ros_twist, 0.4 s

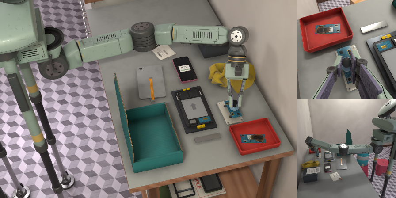R 859 -293 63, -18 -54 -82, -94 35 -2, 17. Base. Camera 329 -1313 1303, 13 67 -73, 97 -24 -5

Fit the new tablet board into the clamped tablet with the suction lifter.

twist: {linear: {x: -0.038, y: 0.035, z: 0.015}, angular: {x: 0.00, y: 0.00, z: 0.25}}
gripper: {position: 0.000}
cmd_vel: {linear: {x: 0.000, y: 0.000}, angular: {z: 0.000}}
